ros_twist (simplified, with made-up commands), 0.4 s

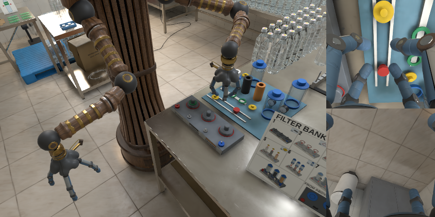R 625 -553 -7, 0 0 -100, 99 -17 0, 195, tips 0 -110 179, 109 0 179, 0 109 179, -109 0 179. L 578 339 98, -2 3 -100, -83 56 3, 55, tips 0 37 179, 37 0 178, 0 -37 179, -37 0 178. Base. Camera 1322 -324 924, -68 26 -69, 43 90 -8

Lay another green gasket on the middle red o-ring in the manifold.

right_twist: {linear: {x: 0.000, y: 0.001, z: 0.000}, angular: {x: 0.00, y: 0.00, z: 0.00}}
right_gripper: {position: 0.195}
right_thumb: {thumb_x: 0.000, thumb_y: 0.000, thumb_z: 0.000}
right_index: {index_x: 0.000, index_y: 0.000, index_z: 0.000}
right_middle: {middle_x: 0.000, middle_y: 0.000, middle_z: 0.000}
right_ring: {ring_x: 0.000, ring_y: 0.000, ring_z: 0.000}
left_twist: {linear: {x: 0.083, y: 0.231, z: -0.071}, angular: {x: 0.05, y: -0.01, z: 0.03}}
left_gripper: {position: 0.055}
left_thumb: {thumb_x: 0.000, thumb_y: 0.000, thumb_z: 0.000}
left_index: {index_x: 0.000, index_y: 0.000, index_z: 0.000}
left_middle: {middle_x: 0.000, middle_y: 0.000, middle_z: 0.000}
left_ring: {ring_x: 0.000, ring_y: 0.000, ring_z: 0.000}
cmd_vel: {linear: {x: 0.000, y: 0.000}, angular: {z: 0.000}}
